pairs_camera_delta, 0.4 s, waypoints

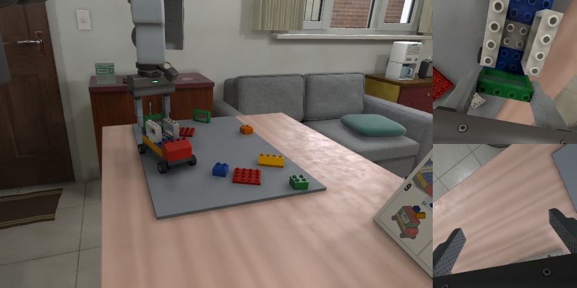R -48 -96 287, -3 92 38, 2 -38 92, 110. L -169 -65 824, -2 92 38, -83 20 -52, 63. Base. Camera 1184, 2 -92 -38

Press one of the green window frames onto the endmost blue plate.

R: position x=+0 y=+0 z=+0 | L: position x=-2 y=+11 z=+6 rotation rx=+0.0 ry=-0.1 rz=+0.2 grip=-12 | base forward=+0 left=+0 turn_left=+0.0
